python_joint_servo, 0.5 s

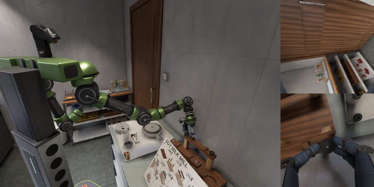R joints 45 51 53 -41 -103 -97, 495 -730 173, 0 1 -100, 75 66 0, 24, tips 0 -23 144, 12 17 146, -12 20 146. L joints -18 5 127 -2 -101 -2, 599 57 251, 90 -28 -33, -30 14 -94, 126, tips 0 103 127, 12 -102 129, -12 -102 129. Torso joints 618. Base. Camera -381 -786 805, 83 43 -36, 46 -89 -1
right.servo_j([0.782, 0.885, 0.933, -0.714, -1.804, -1.685])
right.gripper.move(0.024)
right.move_thumb(0.000, -0.023, 0.144)
right.move_index(0.012, 0.017, 0.146)
right.move_middle(-0.012, 0.020, 0.146)
left.servo_j([-0.311, 0.094, 2.211, -0.029, -1.763, -0.031])
left.gripper.move(0.126)
left.move_thumb(0.000, 0.103, 0.127)
left.move_index(0.012, -0.102, 0.129)
left.move_middle(-0.012, -0.102, 0.129)
torso.move(0.618)
base.move(0.000, 0.000, 0.000)

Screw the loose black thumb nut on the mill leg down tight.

right.servo_j([0.838, 0.673, 1.324, -0.306, -1.364, -2.701])
right.gripper.move(0.029)
right.move_index(0.012, 0.023, 0.146)
right.move_middle(-0.012, 0.022, 0.146)
left.servo_j([-0.311, 0.094, 2.210, -0.029, -1.763, -0.031])
